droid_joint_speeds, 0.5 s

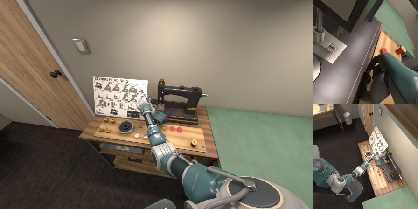R joints 38 -7 4 62 -43 -115 109, 568 -218 12, 1 0 -100, -49 -87 -1, 15, tips 17 25 107, 18 66 108, 7 45 64, -10 41 58, -21 41 52. Torso joints 728. Base. Head -21 44. Camera 131 -32 653, 68 -25 -69, -35 -94 0

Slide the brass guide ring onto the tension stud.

[0.01, -0.26, 0.33, 0.26, -0.52, 0.00, -0.34, 0.87, 0.000, -0.004, 0.001, -0.001, 0.003, 0.000, 0.000, -0.003, 0.005, 0.000, -0.001, 0.003, -0.001, 0.000, 0.005, -0.001, 0.000, 0.000, 0.000, 0.00, 0.00]
